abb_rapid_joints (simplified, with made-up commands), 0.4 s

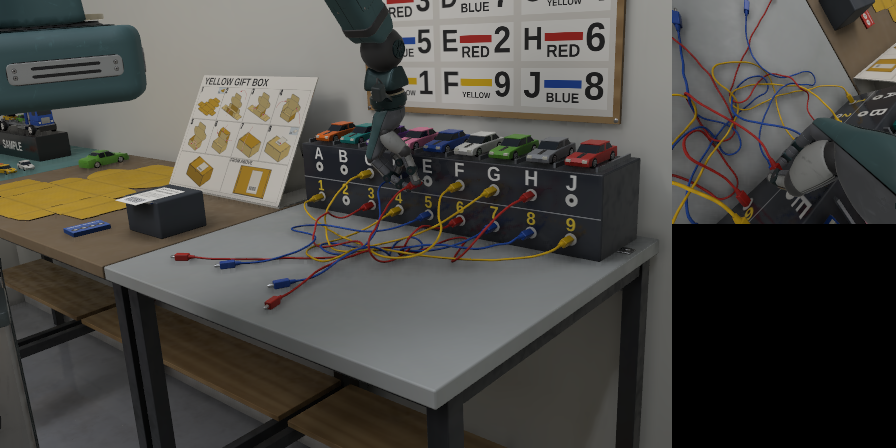R joints -21 71 70 33 -100, 637 182 102, 39 -48 -78, -35 71 -61, 0, tips 18 37 124, 16 59 125, 7 45 62. Torso joints 809. Base. Camera -28 -909 407, 41 87 -28, 89 -44 -7
MoveAbsJ [-20.9,71.0,69.9,32.6,-100.0], v10, fine, tool0;
g_MoveTo 0.0;
Set_thumb [18.5,36.7,124.1];
Set_index [16.2,58.6,125.4];
Set_middle [6.9,44.8,62.0];
Set_torso [809.0];
Set_base [0.0,0.0,0.0];

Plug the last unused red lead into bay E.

MoveAbsJ [-20.9,73.5,64.1,39.7,-105.6], v80, fine, tool0;
Set_thumb [19.6,48.7,120.1];
Set_index [17.8,47.6,121.5];
Set_middle [6.8,44.8,62.4];
